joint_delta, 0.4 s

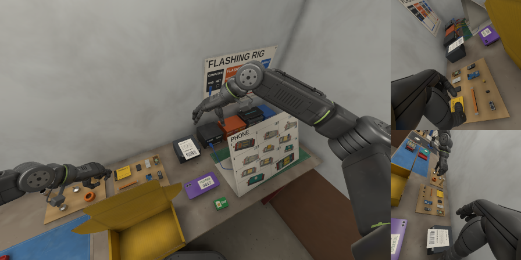R joints 78 38 -69 98 97 -71 -23, 508 -56 1096, 0 0 -100, 17 99 0, 81, tips 13 -10 103, 18 89 104, 3 90 105, -11 90 102, -24 88 86. L joints 46 93 -77 119 93 -27 -26, 379 343 917, 0 0 -100, -73 68 1, 5, tips 15 -26 90, 15 -53 92, 6 -36 63, -8 -34 55, -18 -33 50. Torso joints 782. Base. Camera 133 0 1453, 69 -1 -72, -2 -100 0

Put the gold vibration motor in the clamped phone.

R498501499501499502500500t500500500i500500500m500500500r500500500l500500500 L514284474407503415321500t500500500i500501500m500500500r500500500l500500500 T502 B500500500
